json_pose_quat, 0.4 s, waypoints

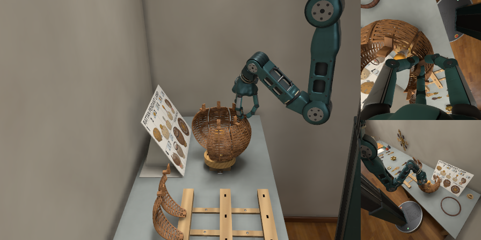R 341 -67 244, 4 4 -100, -69 72 0, 14, tips 0 -14 152, 16 9 152, -13 8 152. Base. Camera 99 1186 855, 34 -83 -44, -93 -35 -7
{"arm": {"position": [0.341, -0.067, 0.244], "rotation": [0.026, -0.373, 0.927, 0.010], "gripper": 0.014, "thumb": [0.000, -0.014, 0.152], "index": [0.016, 0.009, 0.152], "middle": [-0.013, 0.008, 0.152]}, "base": [0.000, 0.000, 0.000]}

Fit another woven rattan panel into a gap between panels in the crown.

{"arm": {"position": [0.342, -0.067, 0.244], "gripper": 0.028, "thumb": [0.000, -0.022, 0.152], "index": [0.022, 0.013, 0.152], "middle": [-0.021, 0.012, 0.153]}}
